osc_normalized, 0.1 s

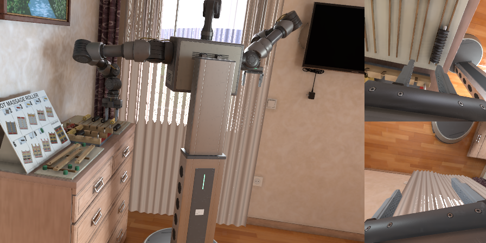R 345 -451 347, 0 0 -100, 0 100 0, 110. L 324 437 81, 0 0 -100, -35 -94 0, 46. Base. Camera -1693 612 601, 93 -28 -24, -26 -96 11

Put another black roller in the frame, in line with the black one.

[0.000, 0.000, 0.000, 0.000, 0.000, 0.000, -1.00, 0.037, -0.057, -0.002, -0.003, -0.015, 0.001, 0.16, 0.000, 0.000, 0.000]
